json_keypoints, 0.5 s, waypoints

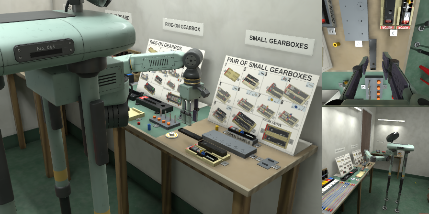R 622 36 80, -1 -1 -100, -100 0 1, 36. Base. Camera -261 -836 628, 59 71 -37, 77 -64 -1
{"arm": {"points": [623.8, 36.9, 200.2, 650.2, 36.1, 79.8, 594.3, 36.0, 80.6]}, "base": [0.0, 0.0, 0.000]}

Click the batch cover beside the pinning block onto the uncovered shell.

{"arm": {"points": [629.7, 46.7, 190.5, 656.6, 46.6, 70.3, 601.3, 46.4, 70.7]}, "base": [0.0, -0.2, 0.000]}
